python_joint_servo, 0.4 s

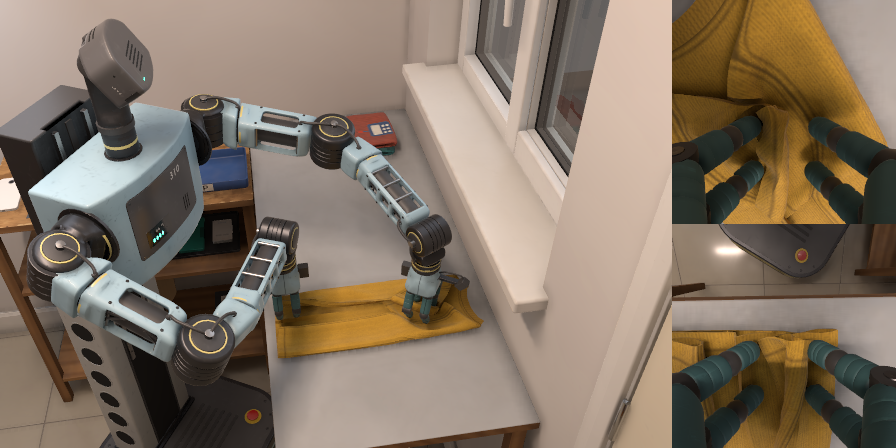R joints 67 6 -91 102 -112 87 156, 308 88 24, -4 8 -100, -50 86 9, 32, tips 18 -24 131, 19 24 131, -19 24 131, -19 -23 131. L joints 82 21 -98 56 -92 81 -56, 587 179 29, -3 7 -100, -3 -100 -7, 32, tips 18 25 131, 19 -24 131, -19 -23 131, -19 24 131. Torso joints 649. Base. Camera 823 -806 1119, -30 70 -65, 93 37 -3
right.servo_j([1.166, 0.097, -1.593, 1.783, -1.946, 1.514, 2.727])
right.gripper.move(0.032)
right.move_thumb(0.018, -0.024, 0.131)
right.move_index(0.019, 0.024, 0.131)
right.move_middle(-0.019, 0.024, 0.131)
right.move_ring(-0.019, -0.023, 0.131)
left.servo_j([1.440, 0.374, -1.712, 0.976, -1.606, 1.411, -0.986])
left.gripper.move(0.032)
left.move_thumb(0.018, 0.025, 0.131)
left.move_index(0.019, -0.024, 0.131)
left.move_middle(-0.019, -0.023, 0.131)
left.move_ring(-0.019, 0.024, 0.131)
torso.move(0.649)
base.move(0.000, 0.000, 0.000)

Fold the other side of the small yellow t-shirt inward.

right.servo_j([1.181, 0.087, -1.604, 1.778, -1.947, 1.546, 2.737])
right.gripper.move(0.019)
right.move_thumb(0.018, -0.018, 0.129)
right.move_index(0.019, 0.014, 0.128)
right.move_middle(-0.019, 0.015, 0.129)
right.move_ring(-0.019, -0.014, 0.128)
left.servo_j([1.439, 0.379, -1.708, 1.000, -1.610, 1.396, -0.967])
left.gripper.move(0.030)
left.move_thumb(0.019, 0.023, 0.131)
left.move_index(0.019, -0.023, 0.131)
